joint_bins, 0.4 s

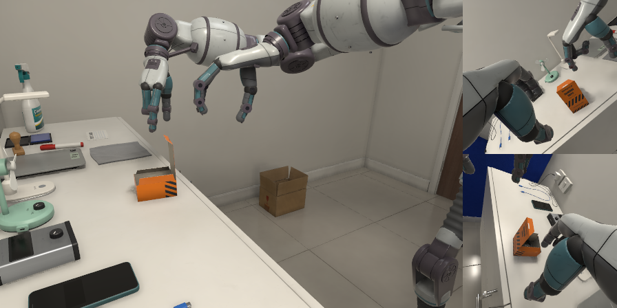R joints 72 49 -31 58 86 -80 -59, 815 -533 160, -1 1 -100, 62 79 0, 63, tips 22 1 154, 22 114 155, 9 54 93. L joints 106 -3 -99 86 31 -76 88, 730 -333 217, 29 -2 -96, -93 21 -29, 75, tips 21 -11 153, 30 -107 155, 6 -106 154. Torso joints 501. Camera 1074 292 374, -48 -81 -35, -86 50 1

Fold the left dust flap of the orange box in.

166 85 112 58 118 120 79 124 128 128 127 128 127 127 128 128 129 74 117 146 104 45 146 103 131 128 124 128 128 132 128 128 133 128 128
